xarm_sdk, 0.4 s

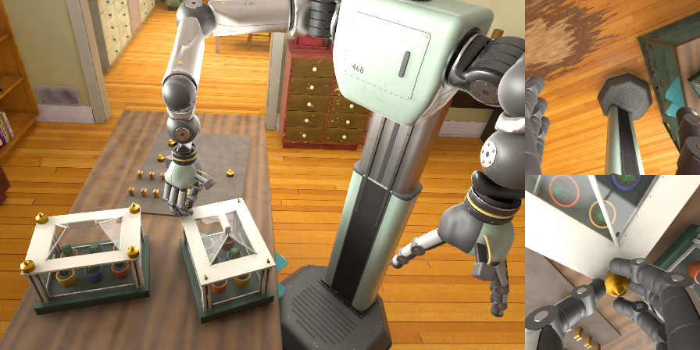R 566 -206 167, 6 2 -100, 96 26 7, 19, tips 0 -15 144, 23 6 143, 0 22 148, -23 7 143. L 448 383 377, -1 0 -100, 40 -92 0, 126, tips 0 76 145, 23 -74 147, 0 -74 147, -23 -74 147. Base. Camera 931 440 847, -56 -56 -61, -74 67 6
right.set_servo_cartesian([566.0, -205.6, 166.6, 176.1, -0.3, 105.3])
right.set_gripper_position(131)
right.move_thumb(0.0, -15.0, 143.6)
right.move_index(23.0, 6.5, 143.2)
right.move_middle(0.0, 22.2, 147.8)
right.move_ring(-23.0, 6.5, 143.0)
left.set_servo_cartesian([448.1, 382.9, 377.1, -179.8, 0.3, 23.8])
left.set_gripper_position(850)
left.move_thumb(0.0, 75.7, 144.9)
left.move_index(23.0, -74.1, 146.5)
left.move_middle(0.0, -74.1, 146.5)
left.move_ring(-23.0, -74.1, 146.5)
base.move(0.0, 0.0, 0.0)

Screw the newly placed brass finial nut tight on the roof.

right.set_servo_cartesian([566.3, -203.3, 166.8, 176.3, -0.2, 84.3])
right.set_gripper_position(32)
right.move_thumb(0.0, -2.9, 139.0)
right.move_index(23.0, 6.4, 143.2)
right.move_middle(0.0, 0.2, 139.8)
right.move_ring(-23.0, 6.4, 143.1)
left.set_servo_cartesian([448.3, 382.8, 377.3, -179.8, 0.3, 23.8])
base.move(0.1, -0.1, 0.0)
